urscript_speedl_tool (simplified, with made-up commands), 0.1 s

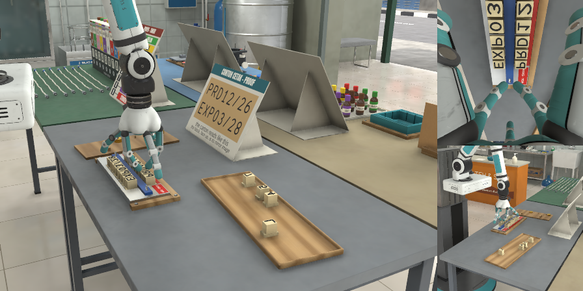R -190 443 1102, 0 100 0, 90 0 -44, 149, tips 0 -119 127, 115 -37 127, 7 12 148, -67 93 131, -13 -2 149. Base. Camera 530, 0 34 94, 100 0 0

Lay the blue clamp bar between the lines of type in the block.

speedl(in_tool([-0.001, 0.002, 0.052, 0.00, 0.00, 0.00]), a=5)
rq_move(15)
set_thumb([0.000, 0.000, 0.000])
set_index([0.000, 0.000, 0.000])
set_middle([0.000, 0.000, 0.000])
set_ring([0.000, 0.000, 0.000])
set_little([0.000, 0.000, 0.000])
set_base([0.000, 0.000, 0.00])
